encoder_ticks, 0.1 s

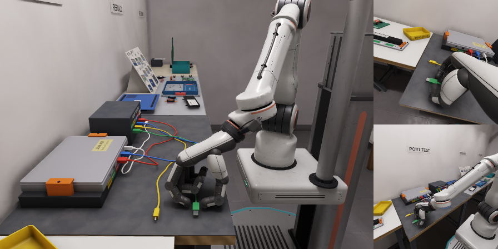R joints -61 -6 134 -68 37 112, 379 399 4, 5 37 -93, 99 -14 0, 11, tips 24 44 155, 25 90 157, 9 62 105, -14 57 94, -31 55 84. Torso joints 314. Base. Camera 403 935 417, 0 -94 -35, -100 0 0
1359,1975,3577,1272,2469,3325,11,24,44,155,25,90,157,9,62,105,-14,57,94,-31,55,84,314,0,0,2048

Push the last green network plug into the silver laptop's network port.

1359,1982,3581,1257,2462,3347,11,24,44,155,25,90,157,9,62,105,-14,57,94,-30,55,84,314,0,0,2048
